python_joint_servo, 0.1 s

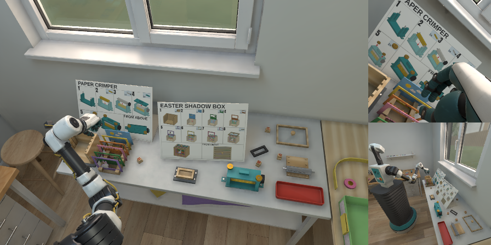R joints 37 13 96 -21 -102 39, 541 -396 260, 5 -7 -100, 59 -80 9, 13, tips 15 33 124, 24 60 125, 6 60 126, -10 40 67, -22 39 60. Torso joints 348. Base. Camera -317 -238 1202, 50 -39 -78, -68 -73 -7
arm.servo_j([0.653, 0.220, 1.683, -0.361, -1.778, 0.681])
arm.gripper.move(0.013)
arm.move_thumb(0.015, 0.033, 0.124)
arm.move_index(0.024, 0.060, 0.125)
arm.move_middle(0.006, 0.060, 0.126)
arm.move_ring(-0.010, 0.040, 0.067)
arm.move_little(-0.022, 0.039, 0.060)
torso.move(0.348)
base.move(0.000, 0.000, 0.000)

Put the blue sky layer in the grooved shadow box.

arm.servo_j([0.648, 0.235, 1.662, -0.344, -1.756, 0.692])
arm.move_index(0.024, 0.061, 0.125)
arm.move_ring(-0.010, 0.040, 0.066)
arm.move_little(-0.021, 0.039, 0.060)
